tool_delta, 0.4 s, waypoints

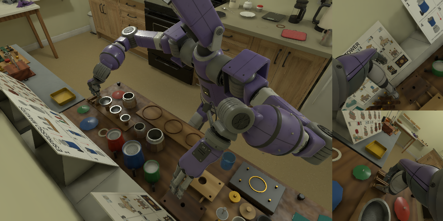R -407 746 906, 0 100 0, -75 0 67, 14, tips 15 32 125, 23 62 126, 6 61 125, -10 40 66. L 67 527 278, 0 100 0, 81 0 59, 96, tips 15 12 123, 21 -106 124, 4 -106 125, -13 -107 122. Base. Camera 832, 0 70 72, 100 0 0

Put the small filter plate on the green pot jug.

R500500525500500500501t500501500i500500500m500500500r500500500 L500500500 B500500500
